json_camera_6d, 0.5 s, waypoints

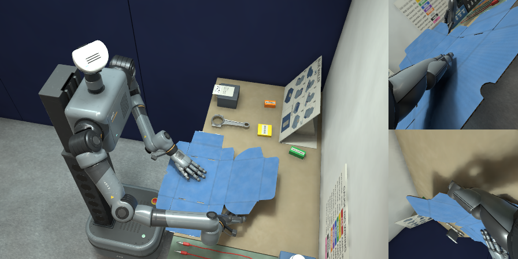R 190 311 1686, 43 -83 36, 28 50 82, 0, tips 58 90 67, 29 106 124, 6 107 125, -18 110 120. L -43 224 1951, 20 71 68, -81 -27 52, 31, tips 58 -103 74, 34 -145 94, 6 -157 97, -22 -146 96. Base. Camera 2406, -2 -64 -77
{"right": {"position": [0.190, 0.311, 1.686], "rotation": [0.860, 0.256, -0.442, 0.276, 0.495, 0.824], "gripper": 0.000, "thumb": [0.058, 0.090, 0.067], "index": [0.029, 0.106, 0.124], "middle": [0.006, 0.107, 0.125], "ring": [-0.018, 0.110, 0.120]}, "left": {"position": [-0.043, 0.224, 1.951], "rotation": [-0.552, 0.654, -0.517, -0.809, -0.271, 0.521], "gripper": 0.031, "thumb": [0.058, -0.103, 0.074], "index": [0.034, -0.145, 0.094], "middle": [0.006, -0.157, 0.097], "ring": [-0.022, -0.146, 0.096]}, "base": [0.000, 0.000, 0.000]}

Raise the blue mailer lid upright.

{"right": {"position": [0.191, 0.311, 1.685], "rotation": [0.856, 0.266, -0.443, 0.271, 0.498, 0.824], "gripper": 0.001, "thumb": [0.058, 0.090, 0.067], "index": [0.029, 0.107, 0.123], "middle": [0.006, 0.108, 0.125], "ring": [-0.017, 0.096, 0.123]}, "left": {"position": [-0.043, 0.231, 1.962], "rotation": [-0.542, 0.654, -0.528, -0.824, -0.291, 0.486], "gripper": 0.017, "thumb": [0.058, -0.103, 0.074], "index": [0.033, -0.143, 0.095], "middle": [0.006, -0.151, 0.102], "ring": [-0.022, -0.143, 0.097]}, "base": [0.000, 0.000, 0.001]}
